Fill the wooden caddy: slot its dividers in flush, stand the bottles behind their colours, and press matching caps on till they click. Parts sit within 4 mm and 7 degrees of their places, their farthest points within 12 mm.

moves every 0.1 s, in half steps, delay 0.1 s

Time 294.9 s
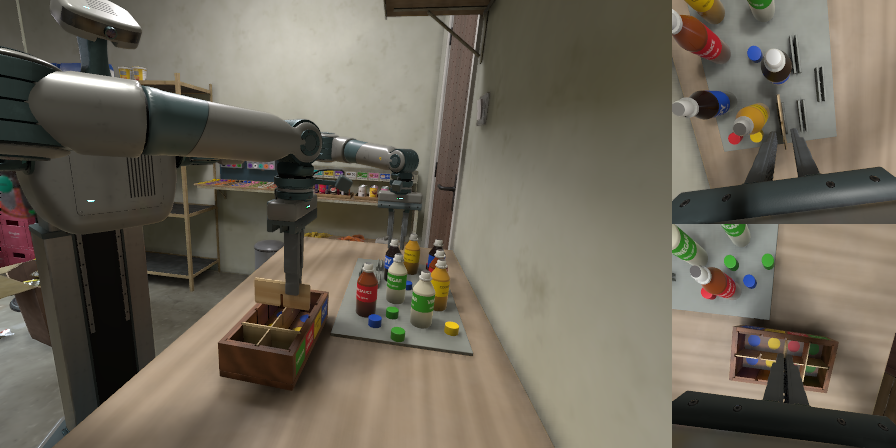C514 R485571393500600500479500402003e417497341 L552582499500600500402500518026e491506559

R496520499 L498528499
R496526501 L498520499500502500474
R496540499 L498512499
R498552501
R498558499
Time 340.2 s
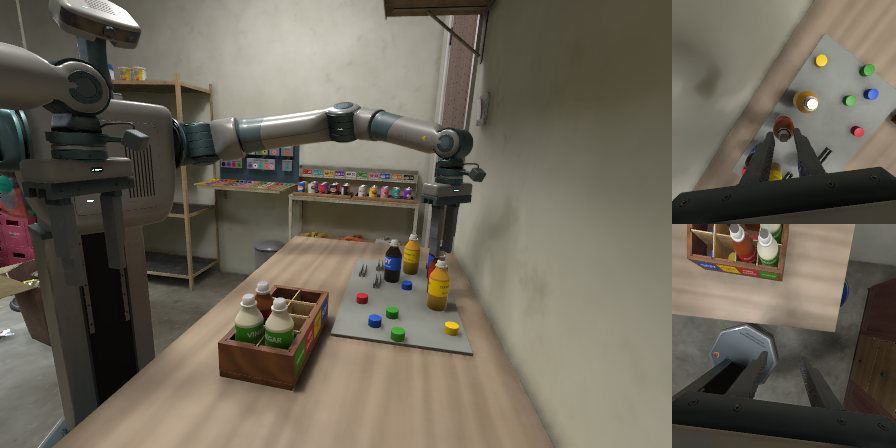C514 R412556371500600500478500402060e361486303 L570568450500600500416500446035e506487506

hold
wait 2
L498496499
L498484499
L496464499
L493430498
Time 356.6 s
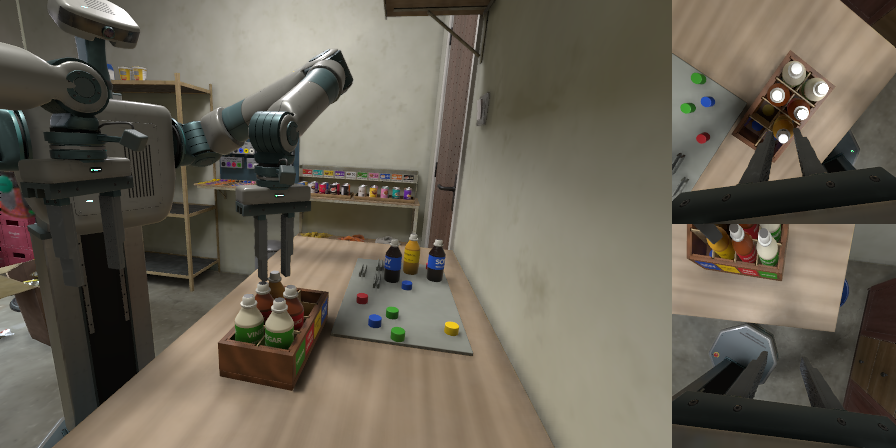C514 R412556371500600500478500402060e361486303 L474567402500600500416500446035e495461475

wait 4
L499484502
L502468506
L516446520e495474533
L537434539
L563446565
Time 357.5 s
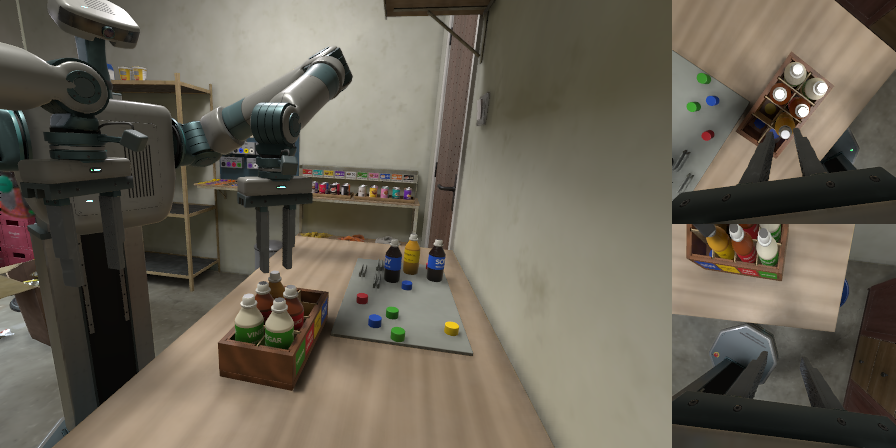C514 R412557371500600500478500402060e361486303 L477561404500600500416500446035e494458480

L581468584
L595486597
L601494601
L604496603e523548618
L602496603e518552616
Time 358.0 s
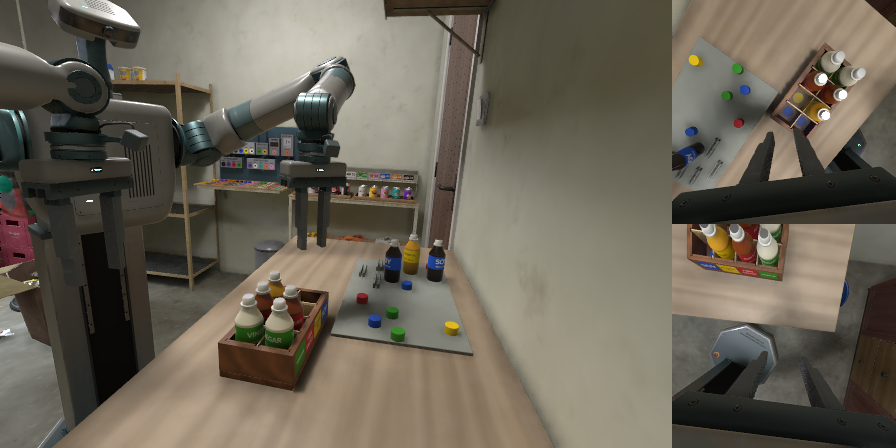C514 R412557371500600500478500402060e361486303 L495557422499600500416499446035e498462503

L602496605e511548607
L602496605e505544601
L602498603e504554597
L602498603e501556589
L602498603e497550580
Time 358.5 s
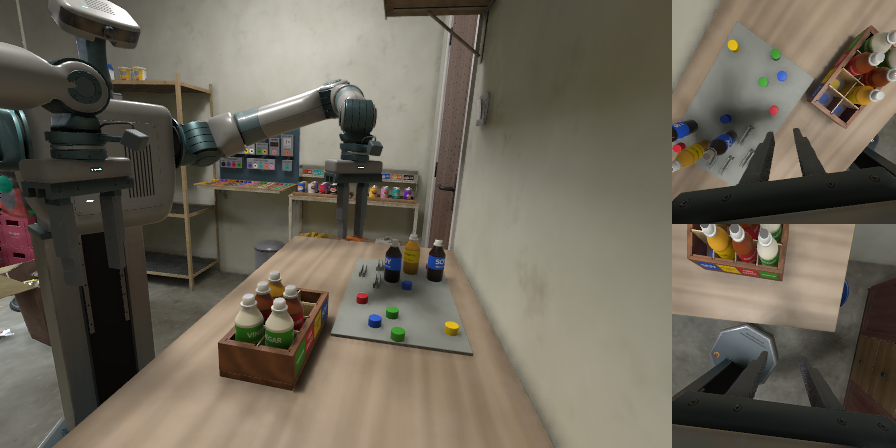C514 R412556371500600500478500402060e361486303 L514556440499600500416499446035e499470521

L602496603e491536569
L601496601e490530559
L601496601e490526551
L601496601e492524542
L601496601e493522533
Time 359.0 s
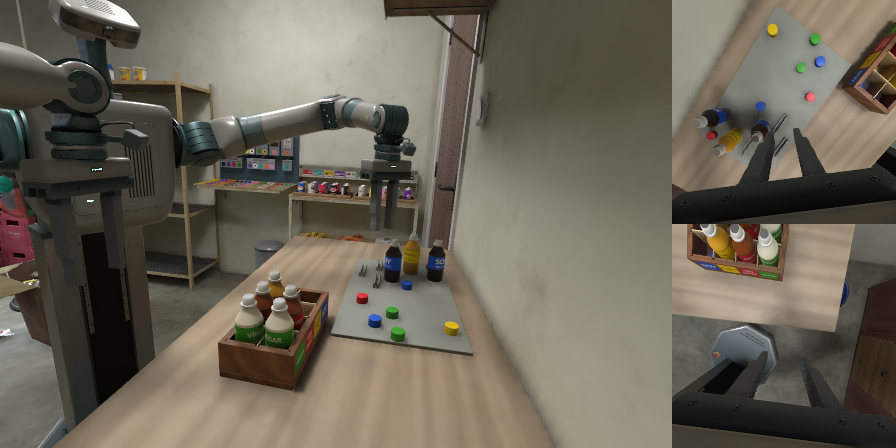C514 R412556371500600500478500402060e361486303 L538556463499600500416499446035e497479538

L599496602e495518525
L599498602
L593508595
L583522584
L557534560
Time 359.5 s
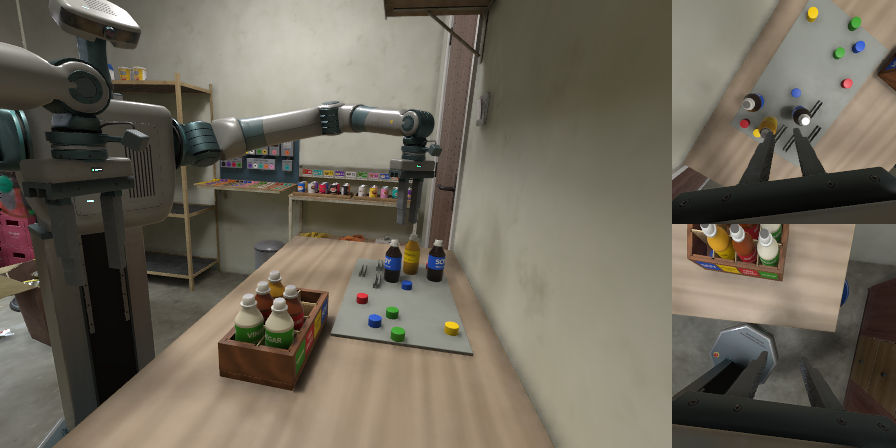C514 R412556371500600500478500402060e361486303 L557557483499600500416499446035e497483542

L533538534
L513530515e506524498
L501518504e506522498
L498508501
hold
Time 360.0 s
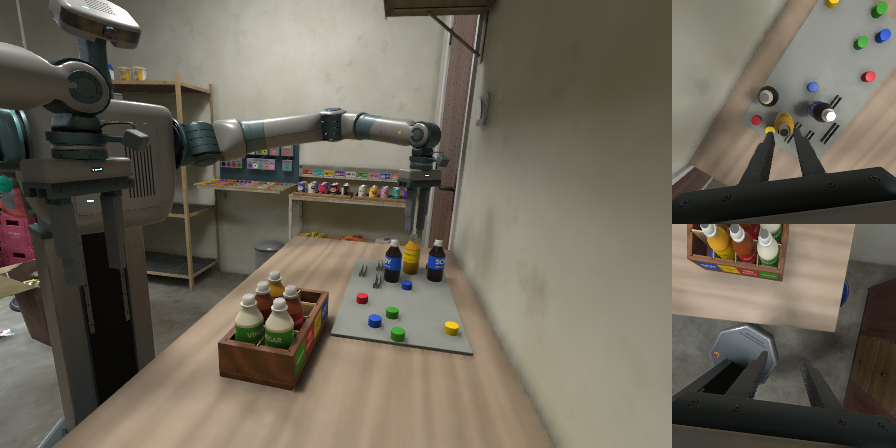C514 R412556371500600500478500402060e361486303 L562563487499600500416499446035e498488543

hold
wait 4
L495496497
hold
hold
hold
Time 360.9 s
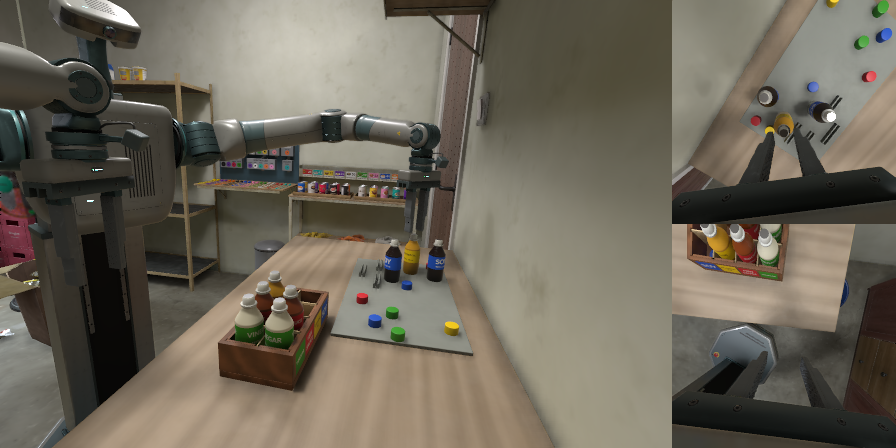C514 R412556371500600500478500402060e361486303 L562563487500600500416500446035e498488543

hold
L498506499
L497516497
L497524497
L498524499
L498516499
L498508501499500498500
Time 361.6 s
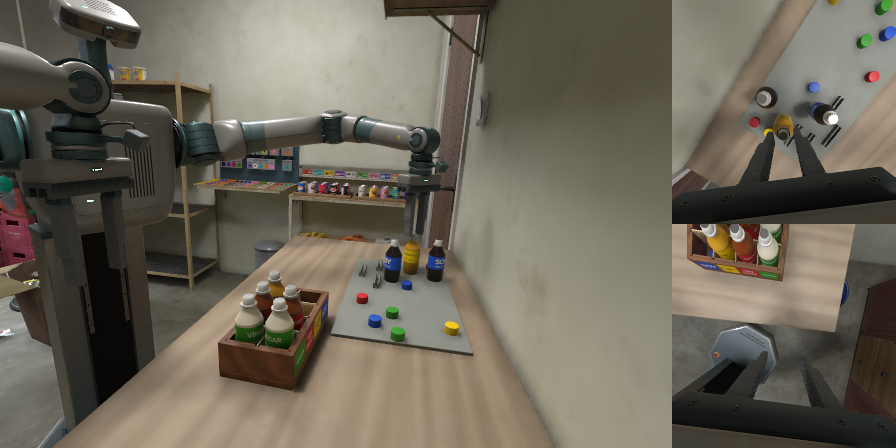C514 R412556371500600500478500402060e361486303 L562567486500600500416500446035e498490543

hold
L496498499499500498465
hold
L498496499
hold
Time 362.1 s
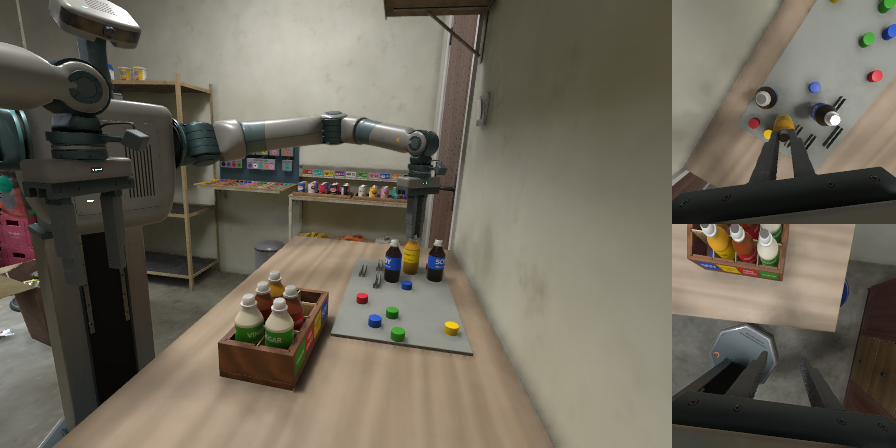C514 R412556371500600500478500402060e361486303 L562568486500600500416500446019e498490543

L498494501
L498482501
L498464501
L496430499
L495398497
L488374489
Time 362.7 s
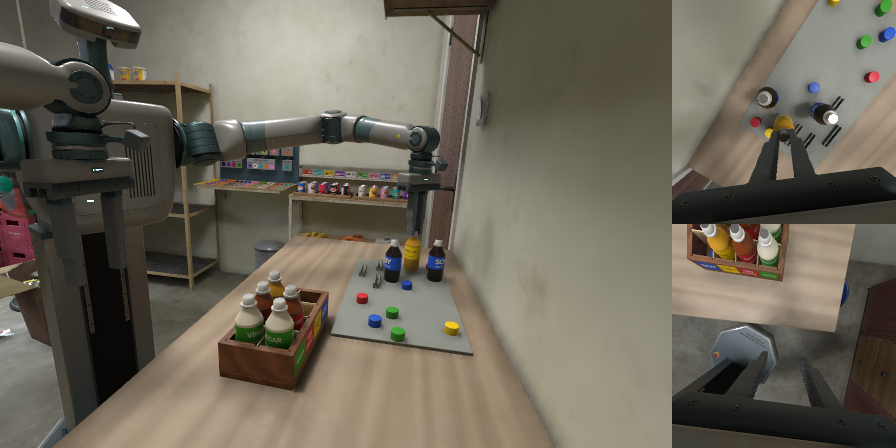C514 R412556371500600500478500402060e361486303 L562562487500600500416500446019e497487543

L479364477e496448480
L460370458e496442474
L444384439e497444470
L428410419e499450467
L416434406e501456462
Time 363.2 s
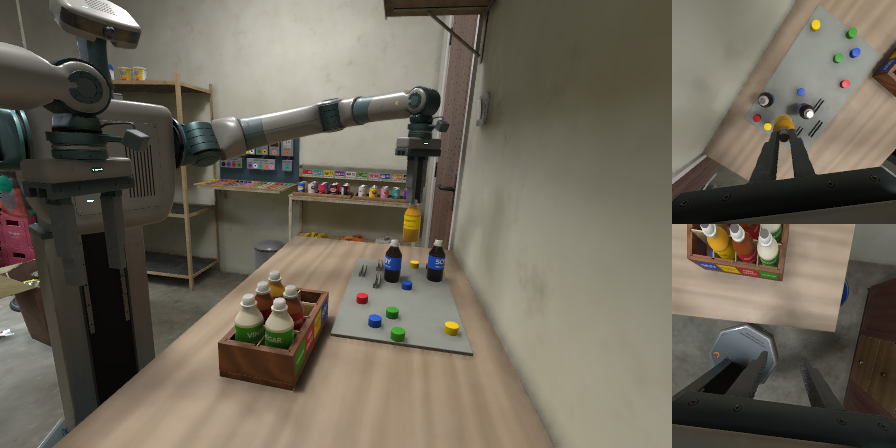C514 R412556371500600500478500402060e361486303 L556538479501600500416500446019e496477540

L409458396
L403474391
L403484391
L402488389
L402490389e508470435
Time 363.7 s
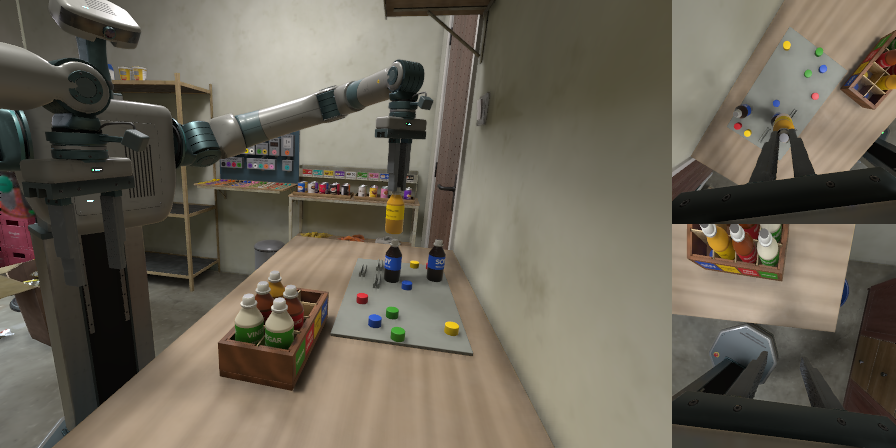C514 R412556371500600500478500402060e362486303 L538531458501600500416501446019e497470532

L402490389e507468427
L402490389e505464419
L402490389e504466415
L401490390e500466410
L402488389e499468404
